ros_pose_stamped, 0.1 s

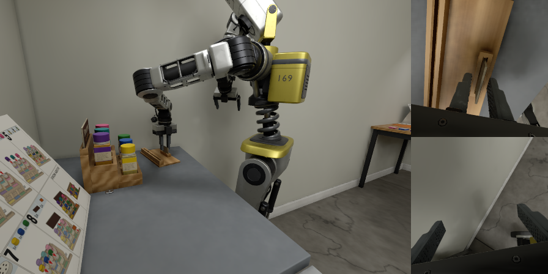R 255 -164 253, 12 -64 -76, -98 -19 0, 110. L 458 115 49, 0 0 -100, -32 -95 0, 25. Base. Camera -195 779 344, 51 -82 -25, -84 -54 4
right_pose: {position: {x: 0.2546, y: -0.1644, z: 0.2525}, orientation: {x: 0.725, y: -0.595, z: 0.266, w: 0.221}}
right_gripper: {position: 0.1100}
left_pose: {position: {x: 0.4584, y: 0.1154, z: 0.0490}, orientation: {x: 0.987, y: -0.163, z: 0.000, w: 0.000}}
left_gripper: {position: 0.0248}
base: {forward: 0.0000, left: 0.0000, turn_left: 0.000}

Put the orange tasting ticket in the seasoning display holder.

right_pose: {position: {x: 0.2546, y: -0.1644, z: 0.2527}, orientation: {x: 0.725, y: -0.596, z: 0.266, w: 0.221}}
left_pose: {position: {x: 0.4583, y: 0.1154, z: 0.0490}, orientation: {x: 0.987, y: -0.163, z: 0.001, w: 0.000}}
left_gripper: {position: 0.0000}
